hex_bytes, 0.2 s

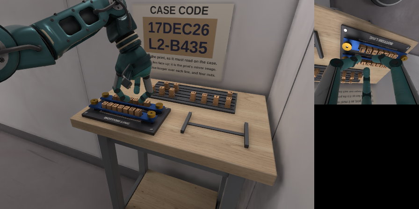R -70 259 510, -7 96 28, -81 -22 55, 31, tips 0 -24 153, 21 12 152, -21 12 153. Base. Camera 354, -1 50 87, 100 1 0

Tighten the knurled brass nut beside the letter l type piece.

7F87217DE81294C2DDC94800800800800800800800800800800800800
